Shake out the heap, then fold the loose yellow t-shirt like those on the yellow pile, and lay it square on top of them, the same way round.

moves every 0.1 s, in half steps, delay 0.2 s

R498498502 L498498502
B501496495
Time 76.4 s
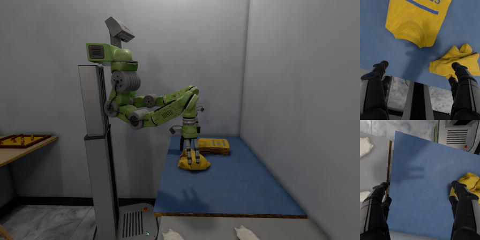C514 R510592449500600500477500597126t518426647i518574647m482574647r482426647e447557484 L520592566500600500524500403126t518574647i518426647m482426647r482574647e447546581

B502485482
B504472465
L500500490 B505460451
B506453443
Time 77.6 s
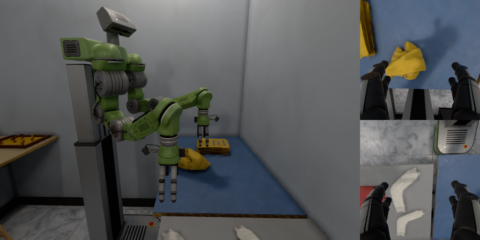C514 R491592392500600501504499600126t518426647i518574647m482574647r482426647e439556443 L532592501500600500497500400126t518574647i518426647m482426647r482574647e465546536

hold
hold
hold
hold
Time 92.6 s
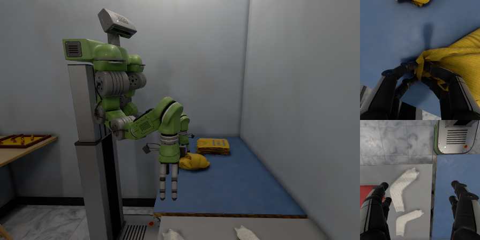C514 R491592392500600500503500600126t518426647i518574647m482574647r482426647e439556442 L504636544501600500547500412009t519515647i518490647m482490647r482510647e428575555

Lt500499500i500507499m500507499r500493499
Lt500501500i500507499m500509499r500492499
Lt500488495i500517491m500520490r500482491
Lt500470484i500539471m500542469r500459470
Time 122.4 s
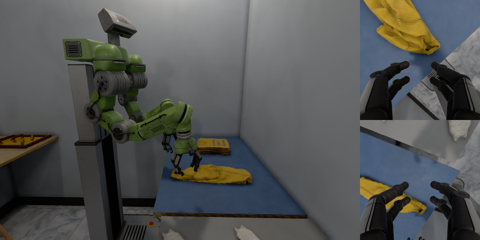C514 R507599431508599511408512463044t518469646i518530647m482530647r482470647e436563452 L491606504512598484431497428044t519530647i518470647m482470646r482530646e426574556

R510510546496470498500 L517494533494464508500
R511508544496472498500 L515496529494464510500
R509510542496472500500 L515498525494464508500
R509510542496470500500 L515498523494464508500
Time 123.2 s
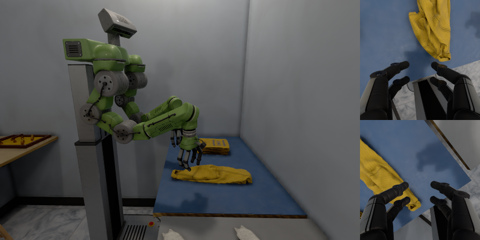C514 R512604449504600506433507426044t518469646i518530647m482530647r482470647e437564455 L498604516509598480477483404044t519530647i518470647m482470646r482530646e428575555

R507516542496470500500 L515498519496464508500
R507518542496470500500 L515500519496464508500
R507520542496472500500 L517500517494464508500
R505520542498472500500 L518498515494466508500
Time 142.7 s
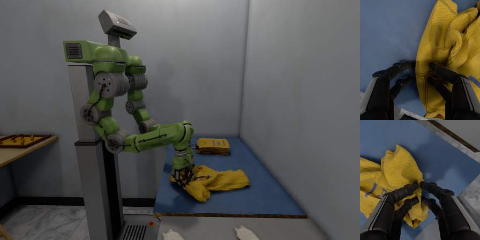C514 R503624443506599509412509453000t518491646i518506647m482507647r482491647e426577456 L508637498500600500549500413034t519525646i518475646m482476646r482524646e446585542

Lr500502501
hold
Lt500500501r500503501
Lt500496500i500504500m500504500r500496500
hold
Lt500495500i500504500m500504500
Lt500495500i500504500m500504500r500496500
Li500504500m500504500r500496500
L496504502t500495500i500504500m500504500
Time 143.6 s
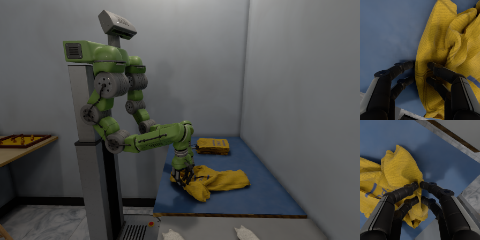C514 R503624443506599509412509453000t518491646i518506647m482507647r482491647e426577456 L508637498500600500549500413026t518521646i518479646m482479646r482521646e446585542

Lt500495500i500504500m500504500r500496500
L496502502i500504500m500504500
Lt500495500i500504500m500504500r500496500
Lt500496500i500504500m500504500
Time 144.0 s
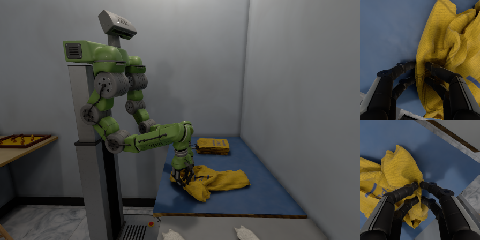C514 R503624443506599509412509453000t518491646i518506647m482507647r482491647e426577456 L508637498500600500549500413016t518515646i518483646m482484646r482517646e445585542

Lt500496500i500504500m500504500r500496500
L498504502t500496500i500504500m500504500
Lt500496500i500504500m500504500r500497500
Lt500496500i500504500m500504500r500497500
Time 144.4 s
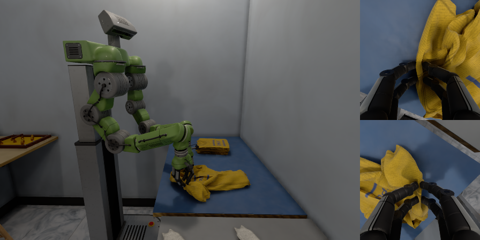C514 R503624443506599509412509453000t518491646i518506647m482507647r482491647e426577456 L508637498500600500549500413007t518510646i518487646m482488646r482513646e446585542

Lt500496500i500505500m500504500r500497501
L496502502t500496500i500505500m500505500r500497501
Lt500499500i500506499m500505500r500496500
Lt500501500i500507499m500506500r500495500
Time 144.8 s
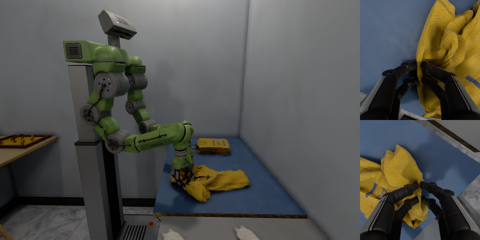C514 R503624443506599509412509453000t518491646i518506647m482507647r482491647e426577456 L508637498500600500549500413001t518507647i518490647m482492647r482510646e446585542

Li500505499m500507500r500494500
Lt500498499i500503498m500505498r500498499
Lt500480490i500527484m500528483r500474485
L498504504t500464476i500546462m500547459r500454463
Lt500456462i500555440m500554437r500445441
Lm500554438r500445442
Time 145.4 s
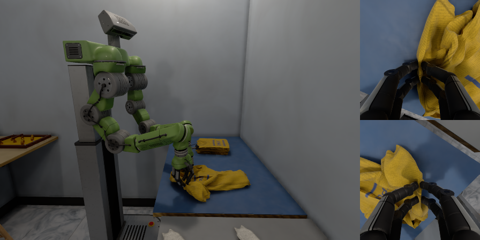C514 R503624443506599509412509453000t518491646i518506647m482507647r482491647e426577456 L508637498500600500549500413000t518507647i518491647m482494648r482510647e446585542

L496502502m500553439r500446443
L496504502i500555441m500553440r500447445
Lt500458464r500448447
L498504502i500555442m500554440
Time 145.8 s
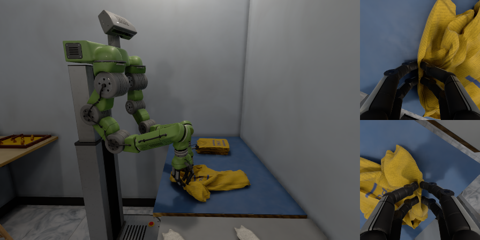C514 R503624443506599509412509453000t518491646i518506647m482507647r482491647e426577456 L508638498500600500549500413000t518506646i518491647m482495647r482507645e445585542

hold
hold
Lr500449449
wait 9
R498496502500502500500 L498498504500494500500
R498492504500504498500 L498490506500490500500
R498488504500508498500 L498478508498484498500
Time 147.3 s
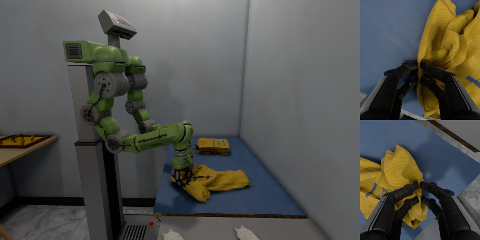C514 R503624443506599509412509453000t518491646i518506647m482507647r482491647e426577456 L508638498500600500549500413000t518506646i518491646m482494647r482506644e445585542

R498484506500510496500 L496466510498478496500
R500476506500512496500 L494458512498472494500
R500470508500514496500 L496452512498470494500
R502468508500514496500 L498448514500468496500
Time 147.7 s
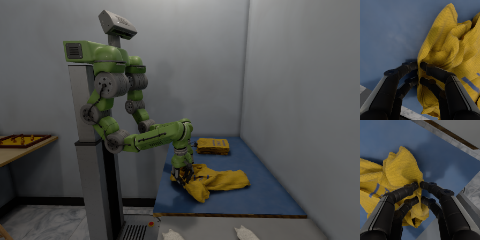C514 R503621444508599509410511458000t518491646i518506647m482507647r482491647e425577456 L507633499502600499560498420000t518506646i518492646m482494647r482506644e444585544

R498498500500500500500 L498498500500500500500
R498512498 L500522494
hold
hold
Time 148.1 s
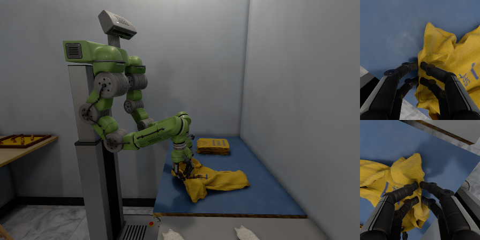C514 R503619445509599509408512462000t518491646i518506647m482507647r482491647e425576456 L507628501504600499568496426000t518506646i518492646m482494647r482506644e443584544

L496498502
hold
hold
hold
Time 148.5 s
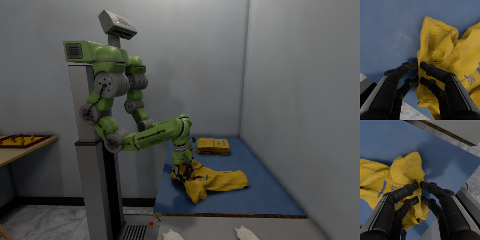C514 R503619445509599509408512462000t518491646i518506647m482507647r482491647e425576456 L507629500504600499567496426000t518506646i518492646m482494647r482506644e443584544

hold
hold
hold
hold
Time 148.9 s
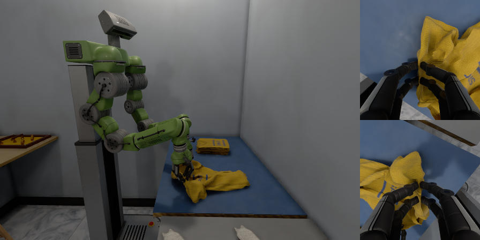C514 R503619445509599509408512462000t518491646i518506647m482507647r482491647e425576456 L507629500504600499567496426000t518506646i518492646m482494647r482506644e443584544

R506494500500502498500 L506492504500496498500
R516490503500506498500 L516482507498490496500
R528484503500508496500 L526472511498484494500
R538478505500510494500 L536462515498478492500
R546472506500512494500 L541452517498474492500
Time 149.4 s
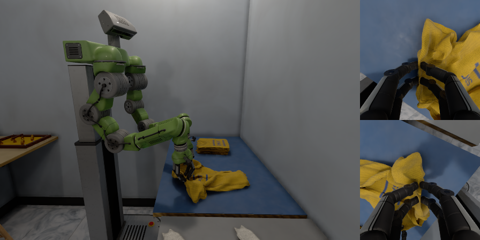C514 R506618445510599509407513464000t518491646i518506647m482507647r482491647e427576456 L510626501506600498570494429000t518506646i518492646m482494647r482506644e444584544

R548464506500514494500 L545444520498472490500
R548458508498514492500 L543442519498470490500
R544456509500514492500 L541438517496470488500
R540452509500514488500 L538436515495472484500
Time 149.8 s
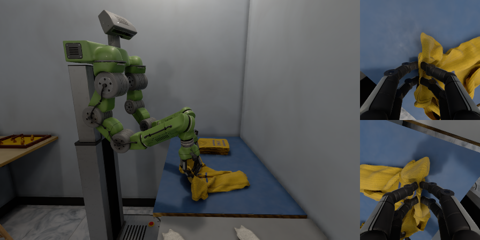C514 R516612446515599507405517473000t518491646i518506647m482507647r482491647e436575454 L519616505513599499582489444000t518506646i518492646m482494647r482506644e449581542

R538448509501514482500 L535436517493476480500
R536442511501514478500 L531434517491478478500
R532438511503514476500 L529430517491478478500
R530436511503514476500 L528430515491478478500
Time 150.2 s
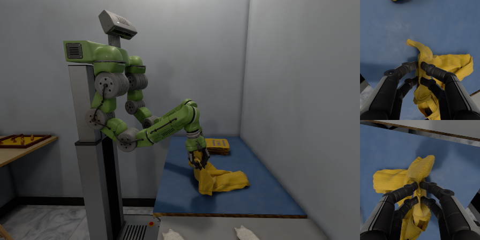C514 R525601447526597505405526482000t518491646i518506647m482507647r482491647e441574454 L528603508525597498589476461000t518506646i518492646m482494647r482506644e452578542

R530432509501514476500 L528428515491480478500
R530428509501514476500 L528426515491480476500
R528426509503514476500 L528426513491478476500
R526426509503512478500 L524426511491478478500
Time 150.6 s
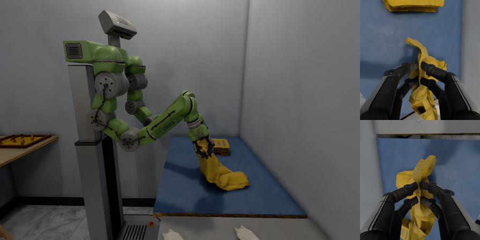C514 R533587449542591503410542492000t518491646i518506647m482507647r482491647e443574454 L535587511541591496588459478000t518506646i518492646m482494647r482506644e454577541

R526426509501512476500m500444439 L524426511491480478500
R526424507501510476500 L524422509493484476500
R524422507501508474500 L524420509495490474500
R524420507501504472500 L524420507497496472500
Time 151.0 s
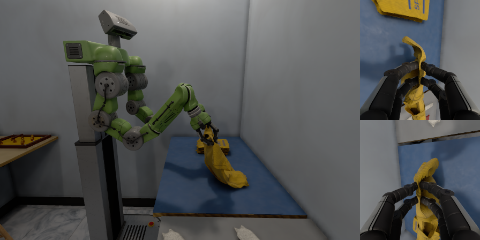C514 R539572451557582499418557500000t518491646i518506647m482507647r482491647e448572455 L541572514556583497582444494000t518506646i518492646m482494647r482506644e458574539

R524422505499502472500 L522420507499498472500
R522420505499500472500 L522418505501500472500
R522420505499500472500 L522418503499500472500
R522416503499500472500 L522418503499500472500
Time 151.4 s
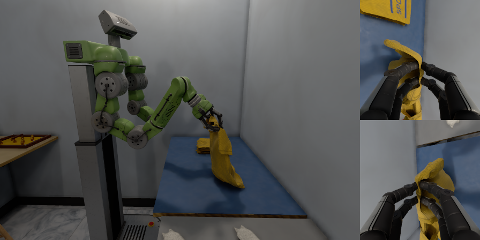C514 R545555452571570497430571503000t517492646i518506647m482507647r482491647e452571455 L547554515571570498570429498000t518506646i518492646m482494647r482506644e462572537

R520418501499500472500 L520420503499500472500
R518418501499500472500 L518418501499500472500
R518418501499500474500 L516420501499500474500
R514424500501500476500 L516428501501500476500
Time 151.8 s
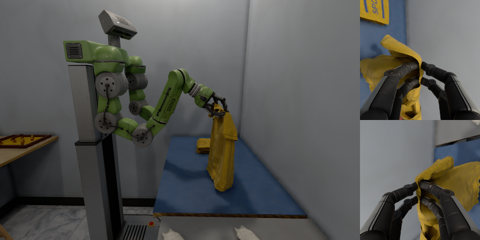C514 R551537452584555497446584502000t517492646i518506647m482507647r482491647e458568455 L552537515584555497555416498000t518506646i518492646m482494647r482506644e466569534

R512436500501500478500 L514436500501500478500
R508452500501500484500 L508452498499500484500
R504464500498500488500 L504464498498500488500
R500480500 L500482500
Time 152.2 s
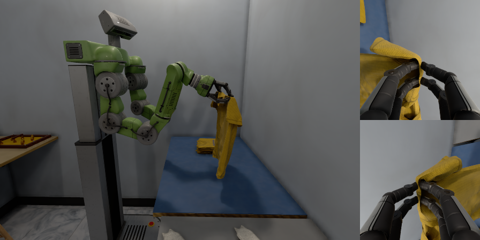C514 R554522452591541497460591502000t517492646i518506647m482507647r482491648e463565455 L556522515591541497541409498000t518506646i518492646m482494647r482506644e470566532

L498492502
hold
hold
hold
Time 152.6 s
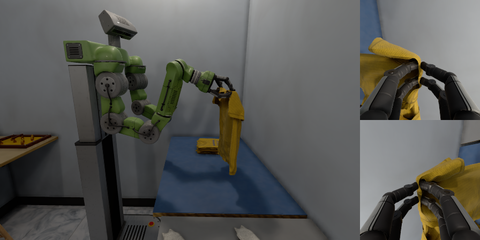C514 R555519452593537497463593501000t517492646i518506646m482507647r482491648e464565455 L557519515593537497537407499000t518506646i518492646m482494647r482506644e471565532

hold
R498498502
R496498504
hold
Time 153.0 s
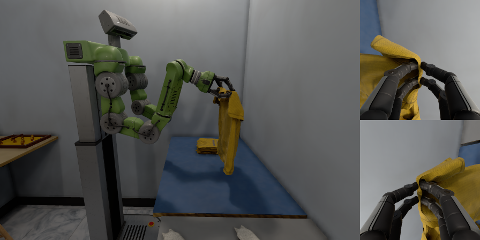C514 R555519452593537497463593501000t517492646i518506646m482507647r482491648e464565455 L557519515593537497537407499000t518506646i518492646m482494647r482506644e471565532

hold
hold
hold
hold
